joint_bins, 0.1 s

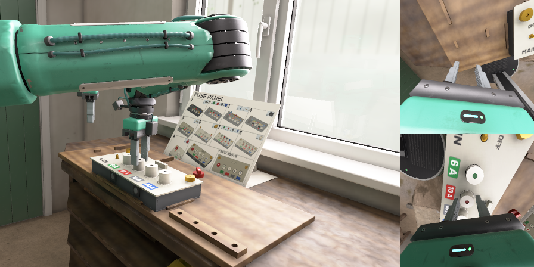R joints 100 28 -107 109 -85 76 145, 517 -69 876, -1 0 -100, 91 42 -1, 41. L joints 103 55 -102 114 -83 86 -152, 526 262 937, -1 0 -100, -50 -87 0, 40. Torso joints 556. Base. Camera 40 -778 1145, 69 69 -21, 71 -70 8

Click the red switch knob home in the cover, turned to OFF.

130 129 130 127 130 130 120 95 128 128 128 128 128 128 128 94 128 128 128 128
